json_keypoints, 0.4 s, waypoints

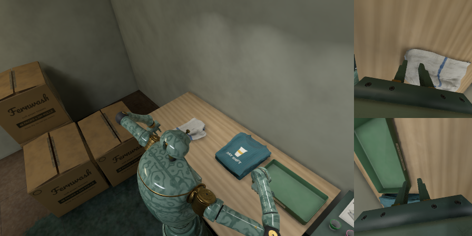R 439 -307 199, 25 0 -97, -97 -1 -25, 23. L 249 626 94, 29 0 -96, 96 1 29, 30. Base. Camera -204 -649 1428, 34 66 -67, 81 -57 -14
{"right": {"points": [408.7, -307.0, 315.2, 460.0, -306.4, 204.6, 417.9, -306.7, 193.6]}, "left": {"points": [214.2, 625.3, 208.6, 273.2, 626.0, 101.3, 225.7, 625.5, 86.6]}, "base": [0.0, 0.0, 0.000]}

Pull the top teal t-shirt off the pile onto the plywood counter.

{"right": {"points": [408.9, -307.5, 315.1, 460.1, -306.8, 204.4, 418.0, -307.1, 193.5]}, "left": {"points": [213.8, 614.5, 250.9, 268.6, 615.4, 141.3, 220.5, 614.0, 128.6]}, "base": [0.0, 0.1, 0.000]}
